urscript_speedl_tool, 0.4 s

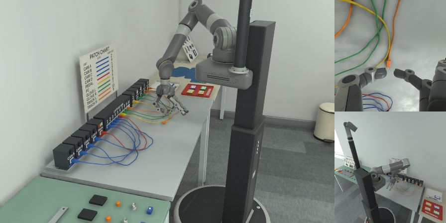R -2 751 1724, 2 99 -12, 93 -6 -36, 16, tips 0 -20 158, 30 122 159, 0 19 160, -30 125 157. Base. Camera 820, 0 40 92, 100 -1 0

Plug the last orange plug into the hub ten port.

speedl(in_tool([0.017, 0.000, 0.046, 0.00, 0.00, 0.04]), a=5)
rq_move(238)
set_thumb([0.000, 0.007, -0.003])
set_index([0.000, -0.011, 0.008])
set_middle([0.000, -0.010, -0.005])
set_ring([0.000, -0.008, 0.008])
set_base([0.000, 0.000, 0.000])
